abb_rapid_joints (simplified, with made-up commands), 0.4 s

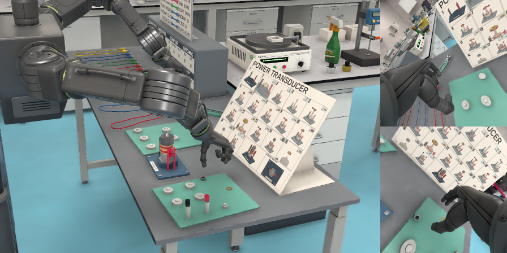R joints 96 49 -124 113 39 -48 83, 520 -182 78, -1 0 -100, 99 13 -1, 54, tips 13 6 105, 20 73 105, 5 72 105, -9 34 55, -18 33 50. L joints 118 39 -130 117 60 -67 108, 523 177 183, 0 0 -100, -93 -36 0, 32, tips 12 -9 91, 13 -70 91, 6 -37 62, -8 -34 55, -18 -33 50. Torso joints 784. Base. Camera 8 -1325 753, 32 85 -41, 94 -35 2
T_ROB_R: MoveAbsJ [96.1,48.7,-124.2,112.9,39.1,-48.2,83.4], v10, fine, tool0;
T_ROB_R: g_MoveTo 53.5;
T_ROB_R: Set_thumb [12.6,6.3,104.5];
T_ROB_R: Set_index [19.8,72.5,105.4];
T_ROB_R: Set_middle [5.1,72.4,104.9];
T_ROB_R: Set_ring [-8.6,33.9,55.2];
T_ROB_R: Set_little [-18.1,33.0,50.2];
T_ROB_L: MoveAbsJ [117.6,38.9,-129.9,117.4,59.9,-67.4,107.8], v10, fine, tool0;
T_ROB_L: g_MoveTo 31.8;
T_ROB_L: Set_thumb [12.5,-8.9,90.9];
T_ROB_L: Set_index [12.7,-69.7,91.5];
T_ROB_L: Set_middle [5.6,-36.8,61.8];
T_ROB_L: Set_ring [-8.4,-34.0,55.4];
T_ROB_L: Set_little [-17.7,-33.3,49.7];
Set_torso [784.0];
Set_base [0.0,0.0,0.0];

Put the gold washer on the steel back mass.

T_ROB_R: MoveAbsJ [89.1,50.5,-122.5,102.2,37.1,-40.8,79.1], v200, fine, tool0;
T_ROB_R: Set_thumb [12.5,6.4,104.5];
T_ROB_R: Set_index [19.7,72.7,105.4];
T_ROB_R: Set_little [-17.8,32.7,49.9];
T_ROB_L: MoveAbsJ [117.5,38.9,-130.0,117.4,59.8,-67.4,107.9], v10, fine, tool0;
T_ROB_L: g_MoveTo 32.4;
T_ROB_L: Set_thumb [12.4,-8.9,90.9];
T_ROB_L: Set_index [12.6,-69.8,91.5];
T_ROB_L: Set_middle [5.6,-36.9,61.9];
T_ROB_L: Set_ring [-8.4,-34.0,55.1];
T_ROB_L: Set_little [-17.9,-33.3,49.5];
Set_torso [784.9];
